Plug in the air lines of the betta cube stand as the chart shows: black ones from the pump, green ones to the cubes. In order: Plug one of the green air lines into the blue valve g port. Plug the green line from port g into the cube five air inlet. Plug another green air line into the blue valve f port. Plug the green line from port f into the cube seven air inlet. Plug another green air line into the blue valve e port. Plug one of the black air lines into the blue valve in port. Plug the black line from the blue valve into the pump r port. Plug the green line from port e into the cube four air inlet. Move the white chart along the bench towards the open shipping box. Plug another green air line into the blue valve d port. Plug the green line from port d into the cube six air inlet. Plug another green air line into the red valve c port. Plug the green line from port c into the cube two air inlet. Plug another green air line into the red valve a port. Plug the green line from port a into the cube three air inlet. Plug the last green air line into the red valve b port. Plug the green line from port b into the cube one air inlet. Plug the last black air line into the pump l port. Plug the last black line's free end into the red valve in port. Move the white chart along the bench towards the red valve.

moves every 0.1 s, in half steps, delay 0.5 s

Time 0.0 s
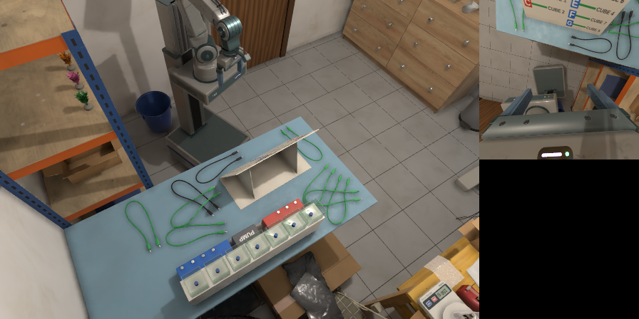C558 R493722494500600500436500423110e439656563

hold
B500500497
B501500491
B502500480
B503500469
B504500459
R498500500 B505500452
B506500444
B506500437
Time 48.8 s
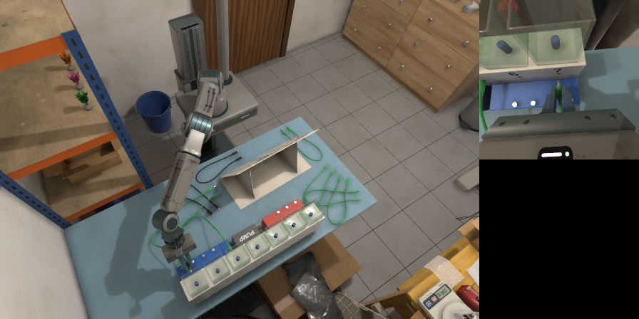C558 R457791316528584454414500449011e465720424

R513498482
R512498484
R511498486
hold
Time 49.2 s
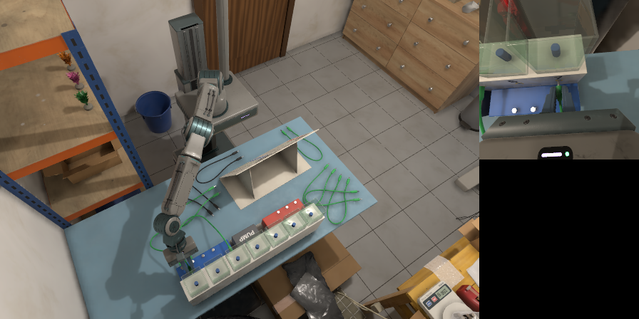C558 R458791313527585454414500449011e464725423

R507498490
R503498499
R501498503
R502498505
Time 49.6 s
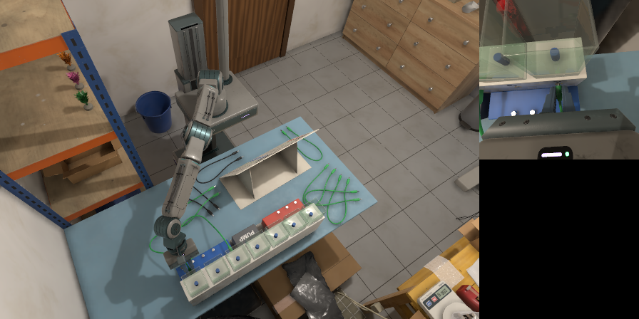C558 R459791311527585455414500449011e463730422

hold
R500498504501500498500
hold
hold
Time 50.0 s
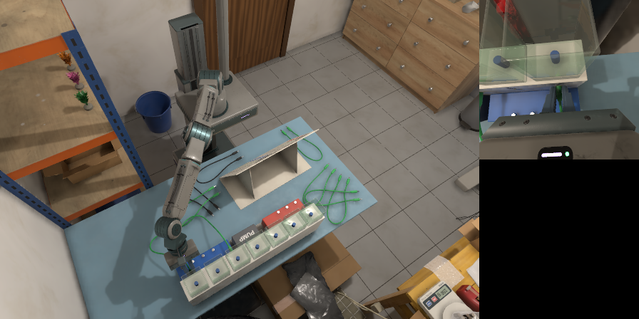C558 R459791310527585454414500449011e464728422

R499500502502498501510
R500500500502500501509
R500500500500500500500
hold
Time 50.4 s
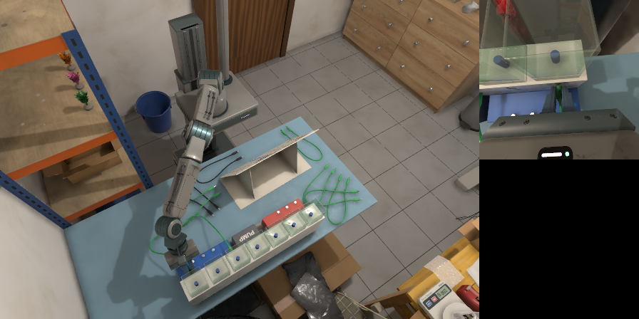C558 R459791311527584453414500449011e464727423

hold
hold
hold
hold
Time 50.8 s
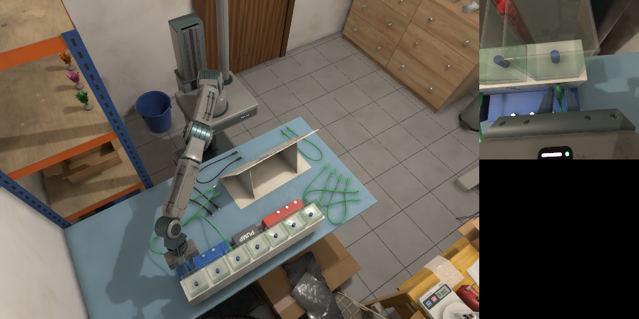C558 R459791310527584454414500449020e464728422

R498494504
R495486511500498500500
R498474528500490500500
R503466548500480500500e513428519
R514470578500464500500
R521480603502448501500
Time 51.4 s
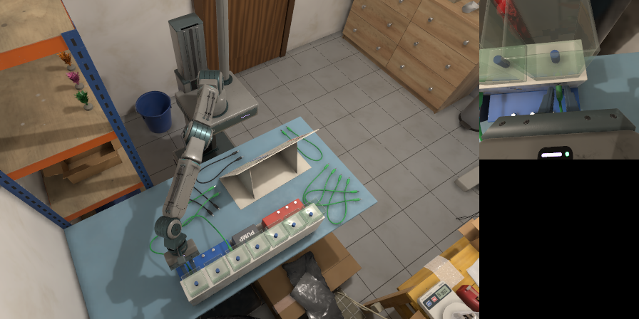C558 R459791311527584454414500449020e464728423

R527496619503436504500
R530510627505432504500
R532522631505430507500
R530528632505430507500e509456527
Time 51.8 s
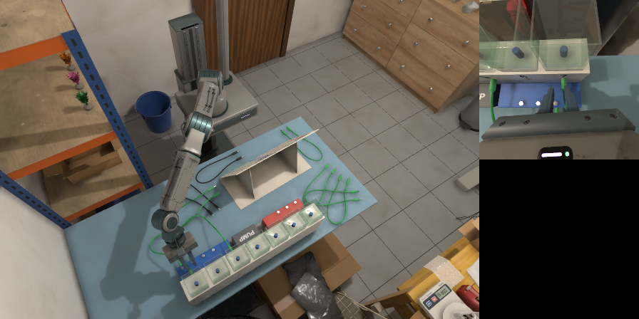C558 R460785321534584458422500437020e465713427

R528530631503432508500e515460525
R526530630503432508500
R523530631503430508500
R522530630501430507500
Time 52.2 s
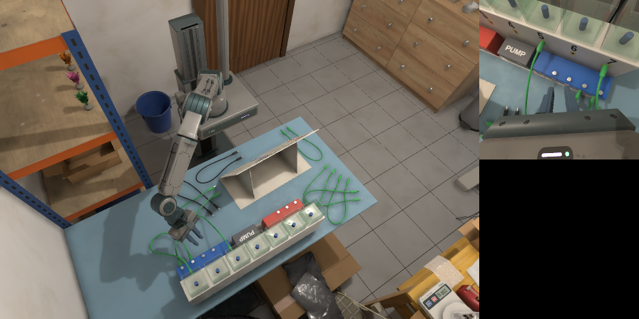C558 R466787347546586479460499409020e465698434

R523532627498432508500
R520534620498436508500
R516542596499448506500
R509548569500462504500
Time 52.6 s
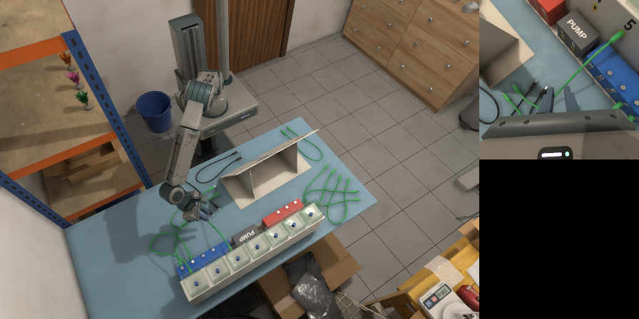C558 R472793374546589503508499400020e467689440

R504544538501480503500e513510491
R501532516501492503500
R498518504
R500506500
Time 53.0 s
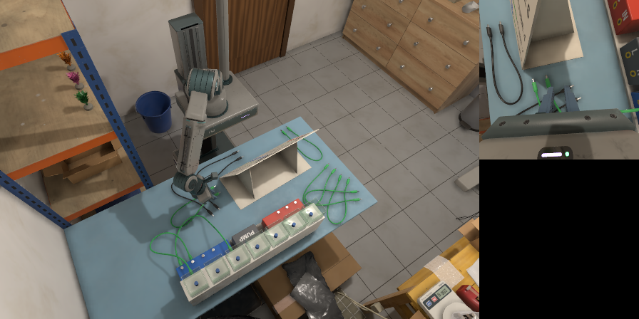C558 R476800399536591520550499414020e470683445

hold
hold
R500516500497500501500
R498532504496502503500
